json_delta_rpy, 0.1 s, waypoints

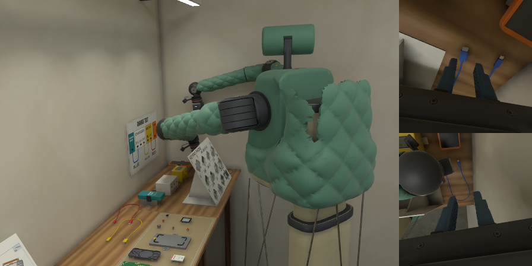R 976 -154 352, 2 -11 -99, 77 -63 9, 28. L 916 -108 67, -13 -16 -98, 81 -59 -1, 29. Base. Camera -911 1048 791, 82 -52 -23, -54 -84 -3

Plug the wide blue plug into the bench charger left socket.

{"right": {"position": {"x": 0.5, "y": -0.4, "z": -0.3}}, "left": {"position": {"x": -11.0, "y": -11.5, "z": -23.0}, "grip": 0.23}, "base": {"forward": 0.0, "left": -0.1, "turn_left": -0.1}}
